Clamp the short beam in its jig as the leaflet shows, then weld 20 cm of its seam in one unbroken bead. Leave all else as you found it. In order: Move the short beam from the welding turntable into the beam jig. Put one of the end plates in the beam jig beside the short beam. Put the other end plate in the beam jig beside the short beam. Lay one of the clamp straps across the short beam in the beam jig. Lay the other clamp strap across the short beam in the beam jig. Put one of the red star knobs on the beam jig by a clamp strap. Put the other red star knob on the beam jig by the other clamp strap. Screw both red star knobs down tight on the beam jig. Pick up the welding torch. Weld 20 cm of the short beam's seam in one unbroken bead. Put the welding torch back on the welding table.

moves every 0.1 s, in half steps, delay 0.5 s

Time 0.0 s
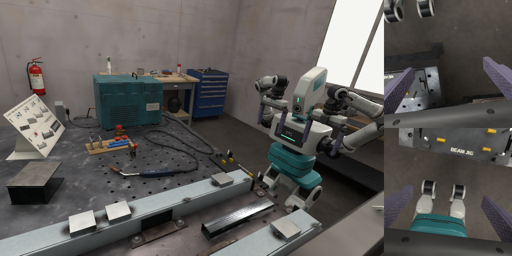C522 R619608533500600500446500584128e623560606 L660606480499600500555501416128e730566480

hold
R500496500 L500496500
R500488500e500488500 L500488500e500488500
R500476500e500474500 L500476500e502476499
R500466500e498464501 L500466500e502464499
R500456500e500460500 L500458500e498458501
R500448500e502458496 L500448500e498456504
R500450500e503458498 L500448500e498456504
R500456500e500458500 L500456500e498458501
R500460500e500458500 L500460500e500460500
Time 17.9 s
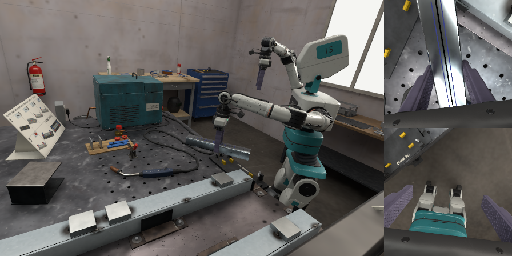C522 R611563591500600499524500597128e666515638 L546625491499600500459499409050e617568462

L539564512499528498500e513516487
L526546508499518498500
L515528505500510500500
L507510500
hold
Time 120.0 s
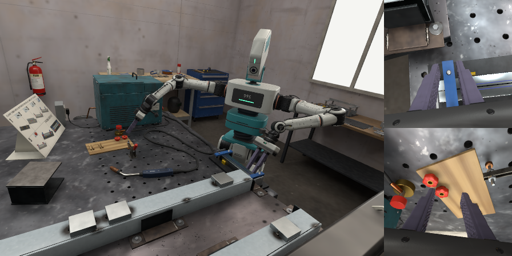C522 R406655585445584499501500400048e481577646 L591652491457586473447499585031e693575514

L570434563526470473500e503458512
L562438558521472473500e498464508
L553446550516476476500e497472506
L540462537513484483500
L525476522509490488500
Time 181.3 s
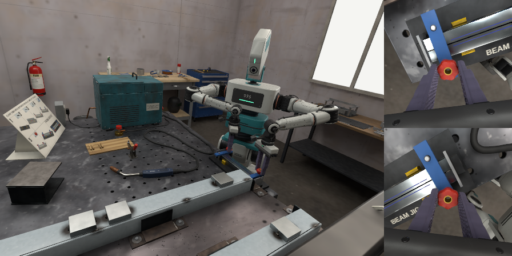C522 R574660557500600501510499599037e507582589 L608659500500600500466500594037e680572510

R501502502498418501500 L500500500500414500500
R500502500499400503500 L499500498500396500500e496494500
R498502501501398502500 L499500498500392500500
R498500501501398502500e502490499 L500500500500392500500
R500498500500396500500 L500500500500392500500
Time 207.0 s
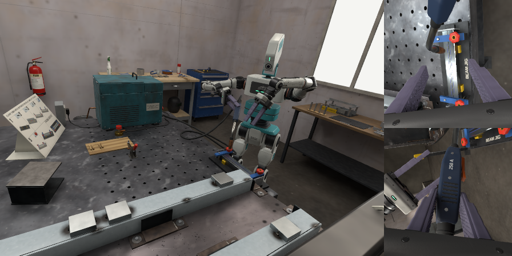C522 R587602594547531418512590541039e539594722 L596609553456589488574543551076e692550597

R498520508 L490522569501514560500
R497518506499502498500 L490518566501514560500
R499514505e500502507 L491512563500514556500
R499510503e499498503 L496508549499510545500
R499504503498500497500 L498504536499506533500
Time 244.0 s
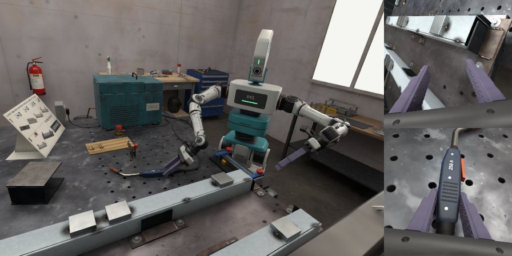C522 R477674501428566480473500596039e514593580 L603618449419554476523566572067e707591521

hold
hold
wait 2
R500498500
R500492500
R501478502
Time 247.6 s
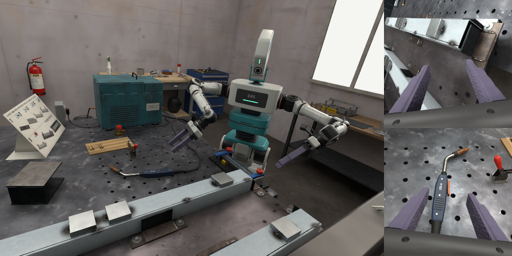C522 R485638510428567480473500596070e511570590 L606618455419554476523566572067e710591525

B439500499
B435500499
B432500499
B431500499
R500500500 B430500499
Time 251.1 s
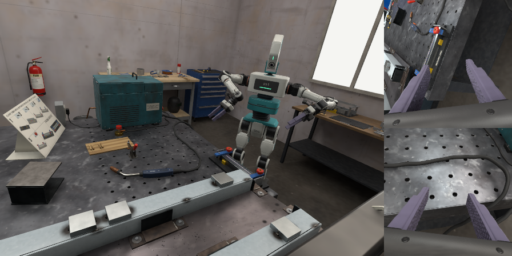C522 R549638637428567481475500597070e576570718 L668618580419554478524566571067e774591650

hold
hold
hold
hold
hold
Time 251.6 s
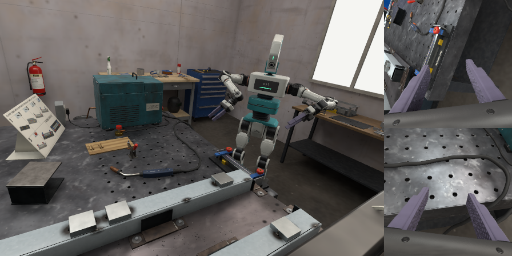C522 R549638637428567481475500597070e576570718 L668618580419554478524566571067e774591650

hold
hold
hold
hold
hold
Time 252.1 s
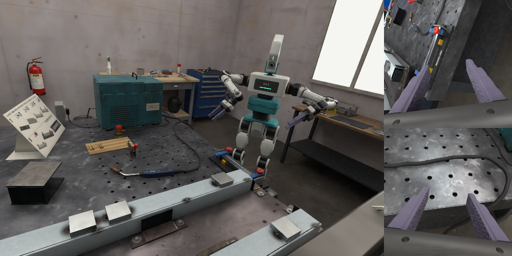C522 R549638637428567481475500597070e576570718 L668618580419554478524566571067e774591650

done
